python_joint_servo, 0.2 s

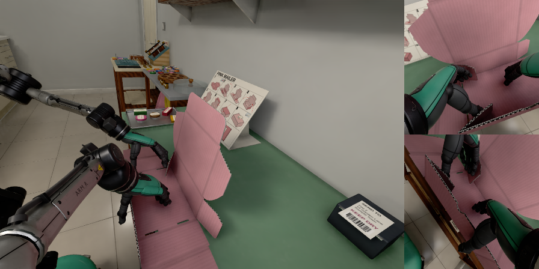R joints 63 42 -96 108 32 -56 60, 417 -62 24, -10 -6 -99, 91 39 -12, 96, tips 16 -8 123, 21 106 124, 4 107 125, -13 107 122, -28 104 102. L joints 22 40 -49 107 17 -47 66, 470 70 44, 7 -41 -91, -100 -2 -7, 85, tips 14 3 124, 21 -97 125, 4 -97 125, -12 -98 122, -28 -98 106. Torso joints 317. Base. Camera 375 -423 457, 43 76 -49, 89 -44 9
right.servo_j([1.101, 0.727, -1.672, 1.886, 0.560, -0.983, 1.055])
right.gripper.move(0.096)
right.move_thumb(0.016, -0.008, 0.123)
right.move_index(0.021, 0.106, 0.124)
right.move_middle(0.004, 0.107, 0.125)
right.move_ring(-0.013, 0.107, 0.122)
right.move_little(-0.028, 0.104, 0.102)
left.servo_j([0.379, 0.694, -0.853, 1.869, 0.302, -0.812, 1.145])
left.gripper.move(0.085)
left.move_thumb(0.014, 0.003, 0.124)
left.move_index(0.021, -0.097, 0.125)
left.move_middle(0.004, -0.097, 0.125)
left.move_ring(-0.012, -0.098, 0.122)
left.move_little(-0.028, -0.098, 0.106)
torso.move(0.317)
base.move(0.000, 0.000, 0.000)

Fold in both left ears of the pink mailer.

right.servo_j([1.103, 0.706, -1.681, 1.845, 0.620, -0.983, 1.021])
right.move_thumb(0.015, -0.008, 0.123)
right.move_index(0.022, 0.106, 0.124)
right.move_middle(0.004, 0.110, 0.127)
right.move_ring(-0.012, 0.106, 0.122)
left.servo_j([0.350, 0.743, -0.826, 1.891, 0.279, -0.768, 1.149])
left.gripper.move(0.087)
left.move_thumb(0.015, 0.005, 0.124)
left.move_index(0.022, -0.097, 0.125)
left.move_middle(0.004, -0.097, 0.126)
